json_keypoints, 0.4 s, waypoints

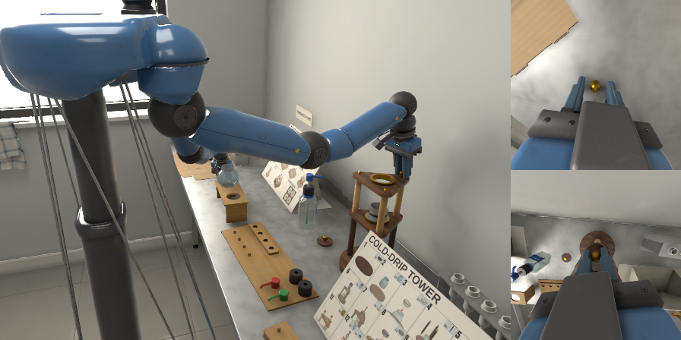R 765 -83 349, 24 6 -97, 27 -96 1, 19. L 374 683 20, 17 17 -97, 72 -69 0, 40. Base. Camera 2 -996 824, 27 88 -40, 96 -30 1
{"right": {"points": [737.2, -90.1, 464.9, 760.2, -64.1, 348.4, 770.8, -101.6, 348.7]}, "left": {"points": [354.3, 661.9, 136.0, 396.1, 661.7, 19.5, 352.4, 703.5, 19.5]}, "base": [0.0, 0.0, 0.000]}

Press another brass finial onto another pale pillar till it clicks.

{"right": {"points": [737.5, -90.8, 463.4, 762.8, -73.7, 346.9, 768.4, -93.4, 347.0]}, "left": {"points": [354.2, 661.5, 135.6, 381.6, 675.3, 19.2, 366.8, 689.4, 19.2]}}
